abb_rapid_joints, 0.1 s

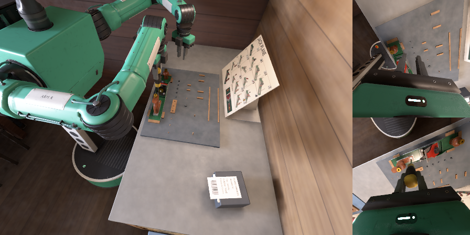R joints 99 3 -81 98 -80 98 -82, 446 119 223, 0 0 -100, 3 100 0, 28. L joints 112 66 -102 116 101 -93 -61, 497 342 194, 0 0 -100, 94 -35 0, 27. Torso joints 614. Base. Camera 694 -435 716, -15 57 -81, 95 31 4
T_ROB_R: MoveAbsJ [98.7,2.7,-80.9,98.1,-80.0,98.0,-81.7], vmax, fine, tool0;
T_ROB_R: g_MoveTo 28.5;
T_ROB_L: MoveAbsJ [112.5,66.1,-102.3,116.4,101.2,-93.3,-60.8], vmax, fine, tool0;
T_ROB_L: g_MoveTo 26.9;
Set_torso [613.9];
Set_base [0.0,0.0,0.0];

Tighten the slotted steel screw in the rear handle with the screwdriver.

T_ROB_R: MoveAbsJ [99.0,2.8,-81.4,98.2,-79.8,97.6,-74.4], vmax, fine, tool0;
T_ROB_R: g_MoveTo 0.2;
Set_base [0.1,0.0,0.0];
